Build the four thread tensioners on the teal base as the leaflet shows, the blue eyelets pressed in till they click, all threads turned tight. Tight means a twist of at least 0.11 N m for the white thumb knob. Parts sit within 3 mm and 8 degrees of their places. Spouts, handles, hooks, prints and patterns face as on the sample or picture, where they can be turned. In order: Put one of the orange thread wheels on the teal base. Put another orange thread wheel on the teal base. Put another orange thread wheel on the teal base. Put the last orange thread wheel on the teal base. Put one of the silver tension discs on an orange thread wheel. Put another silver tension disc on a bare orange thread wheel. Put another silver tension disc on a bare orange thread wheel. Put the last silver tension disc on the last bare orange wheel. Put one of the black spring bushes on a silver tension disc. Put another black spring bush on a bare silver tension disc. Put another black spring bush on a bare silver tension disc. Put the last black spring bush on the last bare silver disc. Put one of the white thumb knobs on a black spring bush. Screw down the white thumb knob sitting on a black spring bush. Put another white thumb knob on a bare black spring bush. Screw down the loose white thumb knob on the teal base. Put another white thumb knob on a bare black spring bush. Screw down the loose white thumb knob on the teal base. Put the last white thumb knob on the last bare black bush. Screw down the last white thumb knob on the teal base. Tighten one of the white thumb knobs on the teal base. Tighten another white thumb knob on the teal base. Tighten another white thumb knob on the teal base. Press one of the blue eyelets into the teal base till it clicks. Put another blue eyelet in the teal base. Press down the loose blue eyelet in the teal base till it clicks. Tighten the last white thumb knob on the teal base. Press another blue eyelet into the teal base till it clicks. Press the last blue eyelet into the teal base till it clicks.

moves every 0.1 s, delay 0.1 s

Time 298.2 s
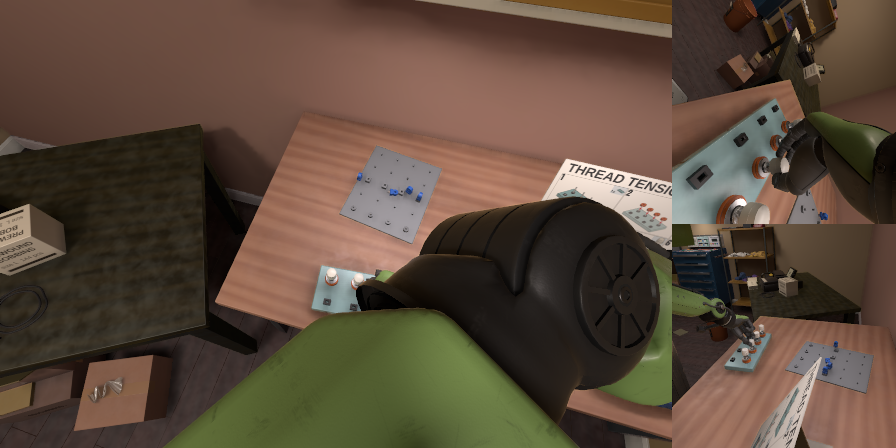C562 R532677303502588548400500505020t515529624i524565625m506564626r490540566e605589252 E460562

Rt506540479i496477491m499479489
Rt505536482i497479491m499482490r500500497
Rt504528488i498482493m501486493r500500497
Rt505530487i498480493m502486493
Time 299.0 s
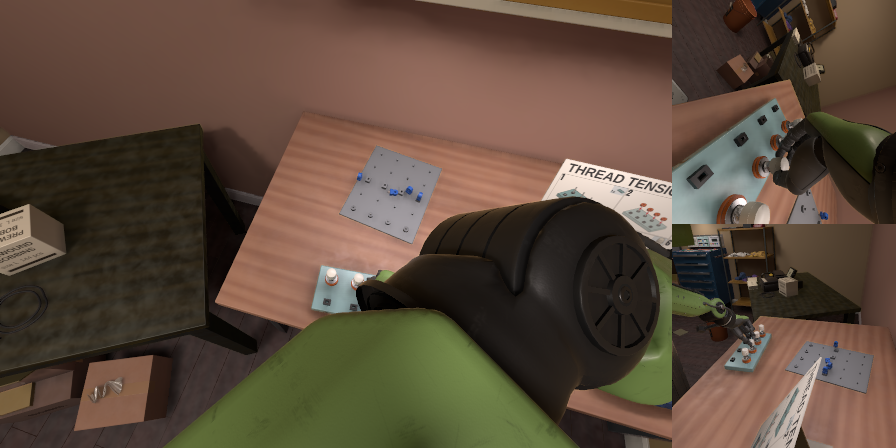C562 R532677303503589546400500506016t514532624i524563625m505561625r490541558e605589253 E460562

R499499501490514501500t505534484i496479492r500501498
R499499502490515502500t507538481i496478491m500482491
R499500502490515502500r500501499
R500499502490515503500t508538480r500501499
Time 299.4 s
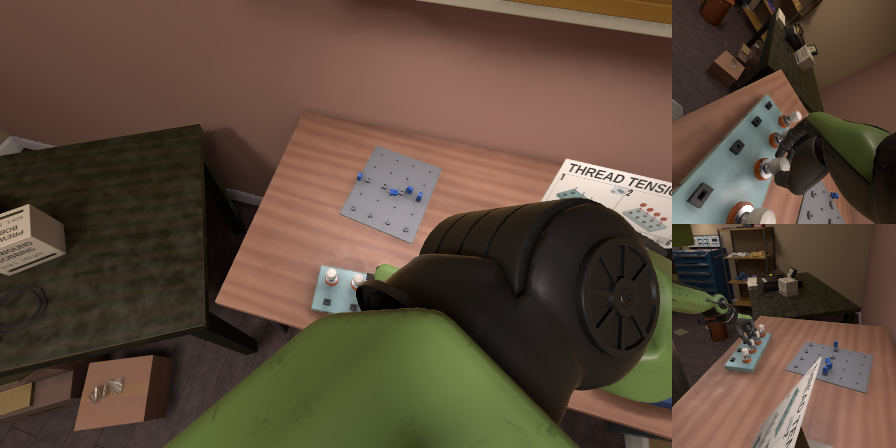C562 R532677303508594534403500524015t512531623i524562625m506561624r490542556e605590254 E460562

R501500502490515503500t509536482i495482492m499484492r500501499
R501500502491515504500t509529487i495486494m499487494
R501500502491515504500t510532485i494483493m499484493
R501499502491515505500t512536482i494481492m500483492
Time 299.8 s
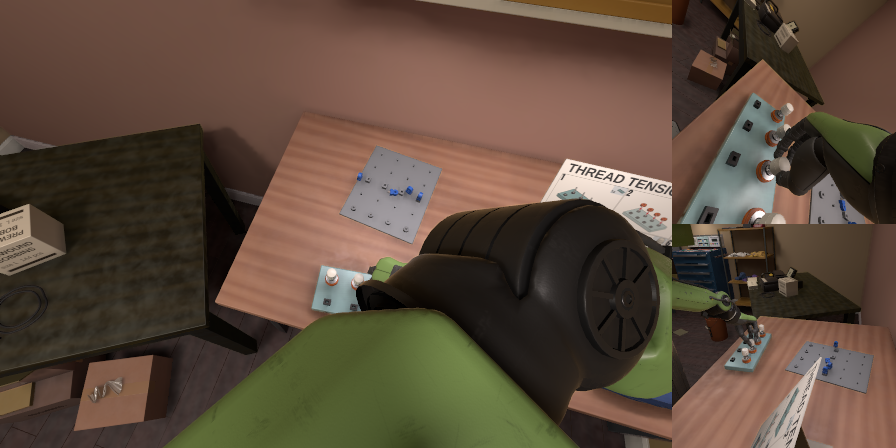C562 R532677303508598516412500548014t510532623i526561625m505562624r490543555e605590257 E460562

R501499502491515506500t513537481i494479491m500481491
R501500503491515506500i495479490
R502500503491514507500t516537481i496478490
R503500503491514508500
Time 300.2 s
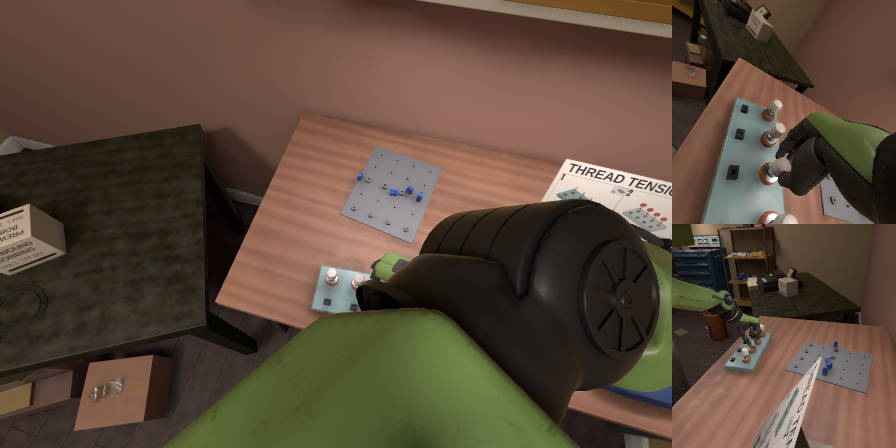C562 R532677303501600502424499565013t507533622i524561625m504561624r490543555e607589261 E460562

R503500502490513509500
R503501502490512510500t518536481i495478490
R503501501490511511500
R502501501491509511500t519535481i492477489
